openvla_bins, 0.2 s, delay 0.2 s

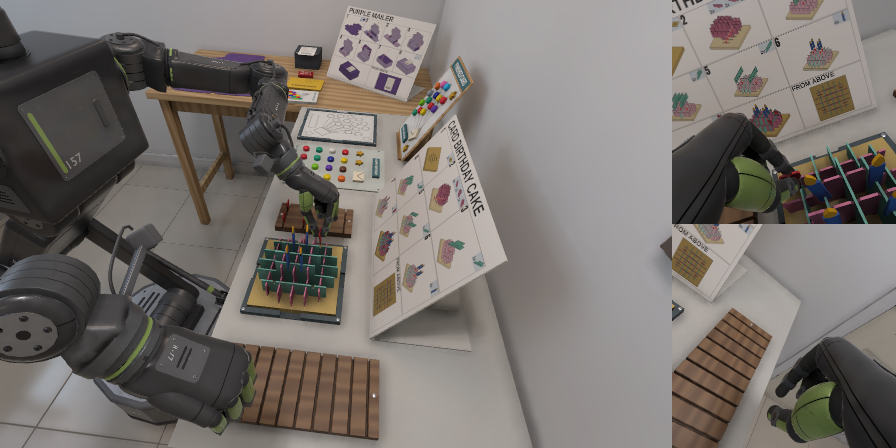R -132 203 397, -4 71 70, 99 11 -5, 2, tips 15 34 125, 16 59 125, 6 44 74, -10 41 66, -21 39 59. L -33 14 688, 1 90 44, -100 1 1, 0, tips 15 -39 125, 16 -53 126, 7 -44 68, -10 -41 61, -21 -41 55. Base. Camera 591, 5 -71 -70

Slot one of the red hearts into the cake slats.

128 128 128 128 128 128 7 128 128 128 128 128 128 128 128 128 128 128 128 128 128 128 129 131 129 129 122 132 1 128 128 128 128 128 128 128 128 128 128 128 128 128 128 128 128 128 128
